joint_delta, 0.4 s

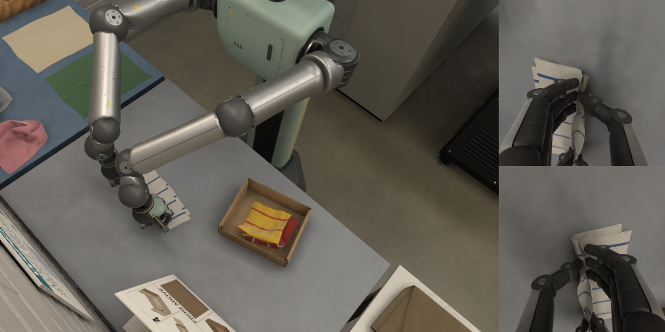R joints 101 10 -126 67 -66 32 -20, 600 -113 29, -17 4 -98, -96 22 17, 0, tips 0 -6 143, 23 13 147, 0 11 148, -23 13 147. L joints 97 -11 -140 39 -67 49 -50, 639 55 28, -16 4 -99, 96 -22 -17, 0, tips 0 5 142, 23 -13 146, 0 -12 148, -23 -13 147. Torso joints 680. Base. Camera 903 499 1202, -44 -26 -86, -62 78 8

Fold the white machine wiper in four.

Rt500501498i500500500m500494497r500500500 L504506509511497491501500t500500499i500501500m500506497r500500500 B500500500
